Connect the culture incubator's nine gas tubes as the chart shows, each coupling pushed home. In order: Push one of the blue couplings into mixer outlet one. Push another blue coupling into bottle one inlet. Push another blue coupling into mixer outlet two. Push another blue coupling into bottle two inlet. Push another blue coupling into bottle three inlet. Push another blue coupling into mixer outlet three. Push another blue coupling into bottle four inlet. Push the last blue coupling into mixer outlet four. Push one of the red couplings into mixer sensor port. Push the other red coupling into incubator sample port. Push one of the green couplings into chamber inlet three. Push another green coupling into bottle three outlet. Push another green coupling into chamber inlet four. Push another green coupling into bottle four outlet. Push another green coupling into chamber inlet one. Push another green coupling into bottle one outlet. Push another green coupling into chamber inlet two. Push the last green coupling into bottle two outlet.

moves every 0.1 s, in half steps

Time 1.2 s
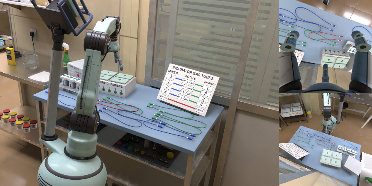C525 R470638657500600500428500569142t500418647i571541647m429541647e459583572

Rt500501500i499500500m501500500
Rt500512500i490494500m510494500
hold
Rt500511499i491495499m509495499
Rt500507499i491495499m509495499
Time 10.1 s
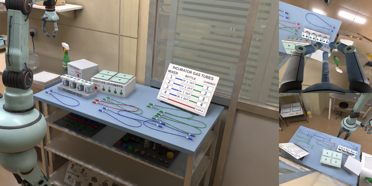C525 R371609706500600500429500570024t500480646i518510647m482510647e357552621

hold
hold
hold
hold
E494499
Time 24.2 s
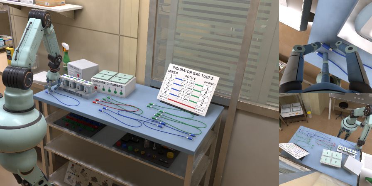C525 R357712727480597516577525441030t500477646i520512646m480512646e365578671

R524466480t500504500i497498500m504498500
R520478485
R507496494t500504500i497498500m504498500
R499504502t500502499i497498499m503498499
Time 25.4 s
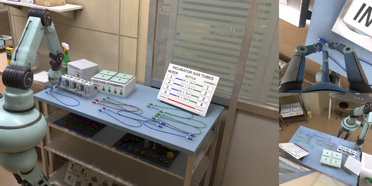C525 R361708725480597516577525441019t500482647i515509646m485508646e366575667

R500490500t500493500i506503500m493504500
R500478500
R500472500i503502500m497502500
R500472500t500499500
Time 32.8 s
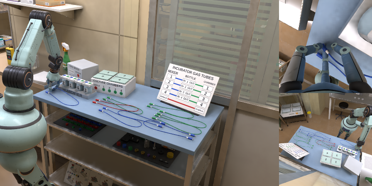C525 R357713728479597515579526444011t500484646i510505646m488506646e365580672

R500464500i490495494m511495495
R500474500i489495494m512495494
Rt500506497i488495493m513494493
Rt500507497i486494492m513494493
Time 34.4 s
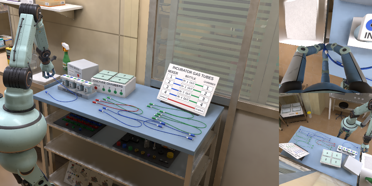C525 R349694744497586550551545426008t500486645i509504645m489506646e355570662

R510500569525538494500t500516491i474489481m526488481
R516502565525540494500
R519504555523538493500
R519506549524538491500
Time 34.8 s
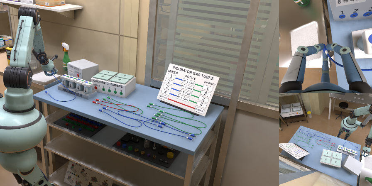C525 R353694758517576562531556423007t500487645i509505645m489506645e350576669

R520506542524538491500
R520506538523538493500
R518506533523538493500
R519508526523538493500
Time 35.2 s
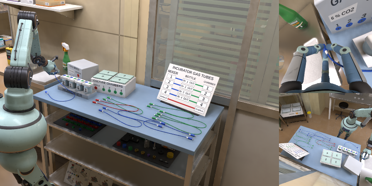C525 R358695766539564566512568428007t500487645i509505645m489506645e345584677

R517514521523538493500
R515518516524538496500
R514522508523538497500
R517528501523536497500
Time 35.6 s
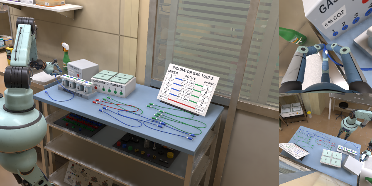C525 R362698770559552562495579439007t500487645i509505645m490506645e339594684

R519534493521532498500t500515492i473490481m527489482
R518536489517528501500
R521534488513524501500
R520532489510520502500
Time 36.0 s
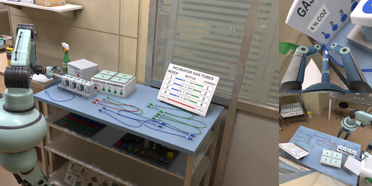C525 R367705768571544554482586453007t500487645i509505645m490506646e336604689

R517526492508514502500
R512518497506508501500
R507510499
hold
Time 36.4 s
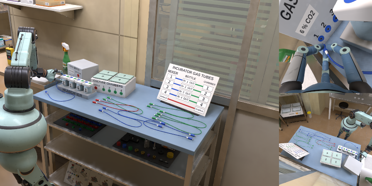C525 R370709767575543551478588458007t500487645i509505645m490506646e336609691

hold
R500500500
R504500502
R507500503
R511502505t500514492i472490480m527488480
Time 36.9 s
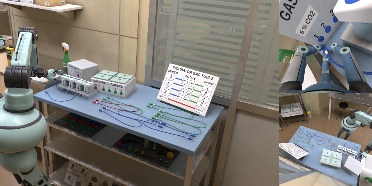C525 R371709767575543551478588458007t500487645i509505645m490506646e337609691

R512502503501498498500
R512500503
R511500505501498498500
R511500505t500513493m527489482
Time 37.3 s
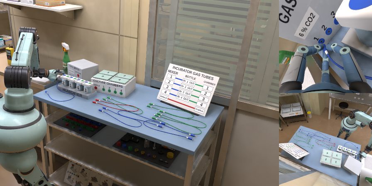C525 R373709768575542552480588458007t500487645i508505645m490506645e338610692

R508502506
R506500507
R506500507m528488480
R506500505
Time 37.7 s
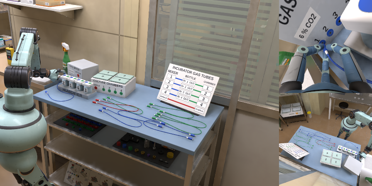C525 R375709769575541552480589458007t500487645i508505645m490506646e339610692

R507502503
R507502503
R506502505m527489481
R508502506
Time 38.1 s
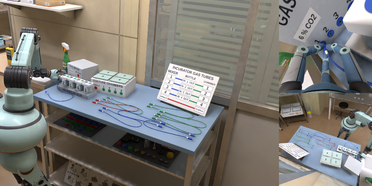C525 R375710770575541552480589458007t500487644i508505645m490507645e340611692

R511504505
R513504506
R514504509
R514504509
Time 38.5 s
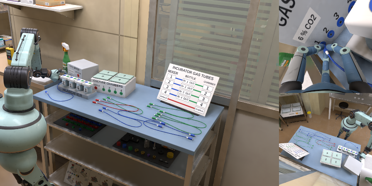C525 R376710770574541552480589458007t500488644i508506645m490508646e341611693

R516504509t500511495i473490481
R516504512
R516502514
R517502515t500514492i476484482m524483482
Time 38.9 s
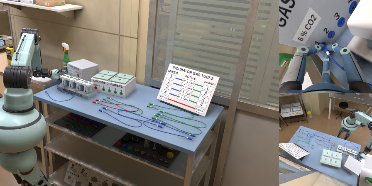C525 R377710771574541552480589458007t500489643i508508646m490509645e341611693

R518504513
hold
hold
R508504506t500513493i477486483m522485484
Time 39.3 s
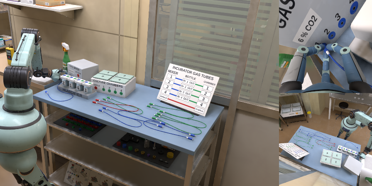C525 R377710771574541552480589458007t500489643i509506646m490508645e341611693

R504504502t500511494i479487485m520486486
R501502498t500510495i480488487m519487488
R498502495t500510495i482490488m518489489
R498502495t500510495i483491489m517490490
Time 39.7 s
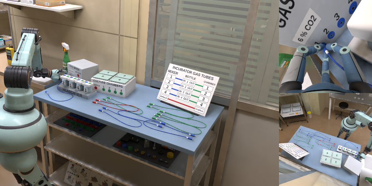C525 R377710771574541552480589458008t500487645i509504646m489506646e341611693

Rt500510495i483492490m517491490
Rt500510495i484492490m516491490
Rm516492491
Rt500508496i488495493m512494493
R500502500t500503499i496498498m504498498
R502502501t500499500i501501500m499501500
Rt500497500i503502500m497502500
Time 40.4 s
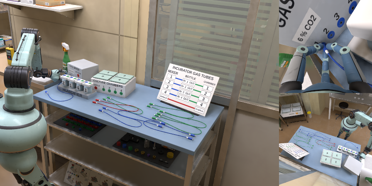C525 R377710771575541552480589458010t500486645i511505646m488507646e341611693

Rt500495500i504503500m496502500
R500500500t500493501i508505500m494504500
R499500497t500493501i509506500
R496500494t500494502i510507501m497502501
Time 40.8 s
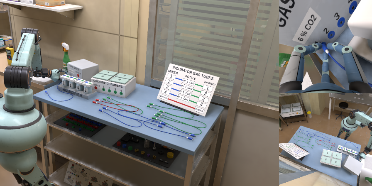C525 R377710771575541552480589458020t500481645i513506645m483510646e341611693

R493498490t500494502i510508502
R491494487i510509502
R489488486t500502500i509509502
R486478487
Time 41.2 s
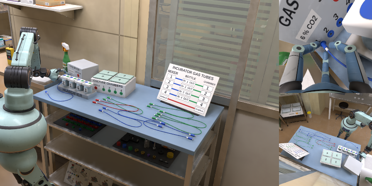C525 R374708769575542552480588458029t500475647i519510645m482511647e339609692

R484468492502498501500i506507503
R474460499501494507500i500501501
R465456504500488513500i495496500
R463456503494478517500i494495499
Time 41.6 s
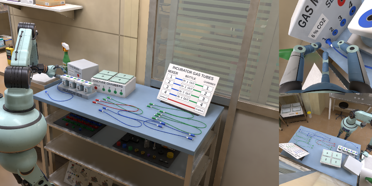C525 R369700768570545556478588457030t500478646i523515647m482511647e338600687

R464462501487470518500
R465474495480462519500
R467484489476458518500
R469488481475456517500
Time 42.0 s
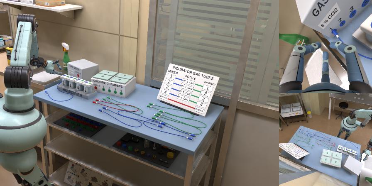C525 R361695767547560564480578441027t500478646i519511647m482511647e343586679

R470488473474456514500
R473488463474454512500
R475488458475454511500
R476488447476452509500
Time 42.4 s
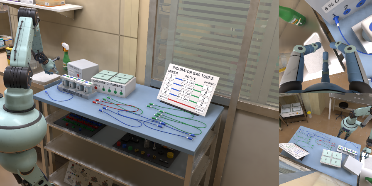C525 R354692760520575563497564424027t500478646i519511647m482511647e349576670

R480490438477452507500
R484494429476452504500
R490500425475452502500
R499510420476452500500
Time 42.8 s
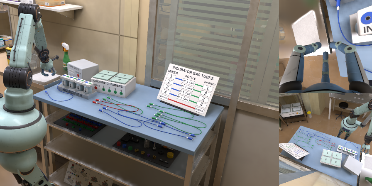C525 R349691745497585552525551418027t500478646i519511647m482511647e355568661

R506518419477452498500t500504500i497498500m502498500
R509528423478454496500t500503499i495497498m505497498
R511536428478456496500t500503500i497498500m502499500
R511544437479460497500t500504498i494497497m507496497
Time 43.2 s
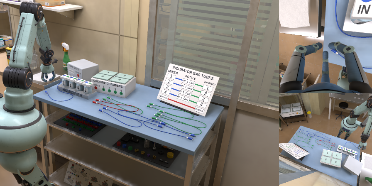C525 R350697728484593534554537424019t500482646i515509646m485509646e359567658

R511544452484464497500t500499501i501501501m499500501
R508542464486472496500t500504499i495497498m506497498
R504538471488478497500t500499501i502501501m497502501
R502528481492484498500i502501501
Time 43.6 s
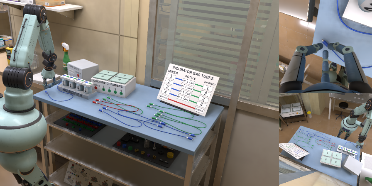C525 R352706718481596520570528435013t500484646i513507645m488507645e362571662

R502518490494490499500
R503510495496494498500m498501501
R501504498500498500500
hold
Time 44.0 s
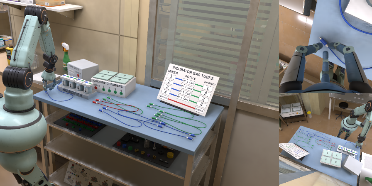C525 R352708717480597517574526438020t500483646i515509646m484509647e362572664

hold
hold
R497504501500508500500
R497508503500516500500
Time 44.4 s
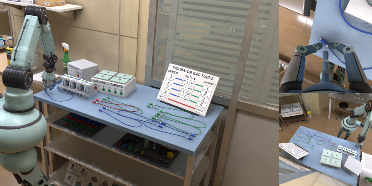C525 R352709717480597517572526436020t500483646i516509646m484509647e362572664

R494510504500520500500
R494510504500520500500
R496510505500520500500
R496510505500520500500
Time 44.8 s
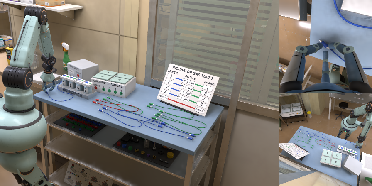C525 R351711718483597520562526426020t500483646i516509646m484509647e361573666

R494510504500520500500
R496508500500512500500
R500506500
R500506500500502500500
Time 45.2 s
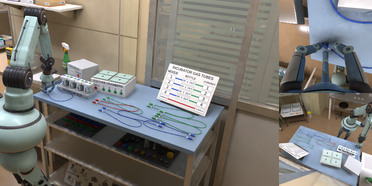C525 R350713718485597521555526421020t500483646i516509646m484509647e360574667

R500506500
R500506500
R500508500
R500508500
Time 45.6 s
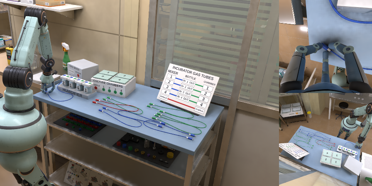C525 R350714718485597521554526420020t500483646i516509646m484509647e360575668

R500500500
hold
Rt500499501
hold
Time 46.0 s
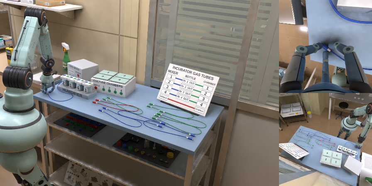C525 R350714718485597521554526420020t500482646i516509646m484509647e360575668

hold
hold
hold
R500504500
R500508500
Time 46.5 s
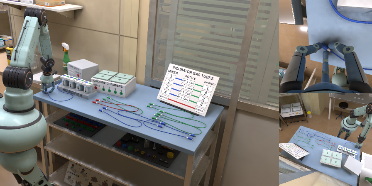C525 R350714718485597521554526420020t500482647i516509646m484509647e360575668

R500508500
hold
R497508501
R497508503
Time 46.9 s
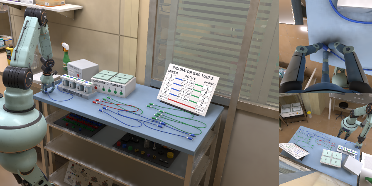C525 R350714719485596522554527420019t500483646i516509646m484509647e360575668

R496508505t500498501
hold
hold
R499506502t500498501
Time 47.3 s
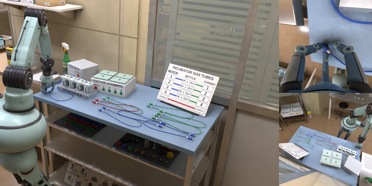C525 R350715719485596522554527420020t500482646i516509646m484509647e360576669

hold
hold
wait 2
Ri496498500m505497500
hold
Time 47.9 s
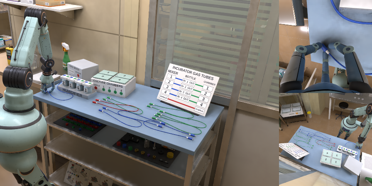C525 R350715720485596522554527420020t500481647i515509646m485509647e360576669

Ri496498500
Ri496497500m501500499
Ri496497500
Ri496497500
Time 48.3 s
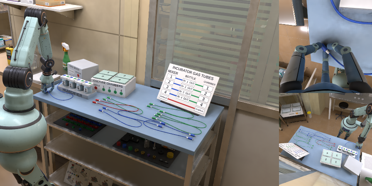C525 R350715719485596522554527420016t500481647i511506647m486508647e360576669

Rt500502499i499499499m503499499
Rt500506498i493496496m509495496
R500504500
R500496500t500506498
